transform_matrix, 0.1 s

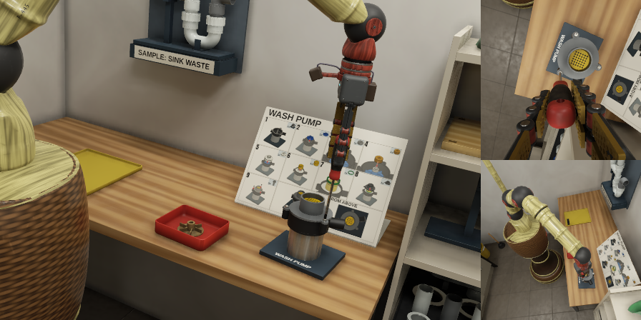R 453 -565 295, 0 1 -100, 97 25 0, 30. Base. Camera -635 -738 666, 88 32 -36, 38 -92 11
matrix: -0.254 0.967 -0.003 0.453 0.967 0.254 0.010 -0.565 0.010 -0.001 -1.000 0.295; gripper: 0.030
base: 0.000 0.000 0.000

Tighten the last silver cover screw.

matrix: 0.273 0.962 -0.006 0.452 0.962 -0.273 0.005 -0.566 0.004 -0.007 -1.000 0.293; gripper: 0.021
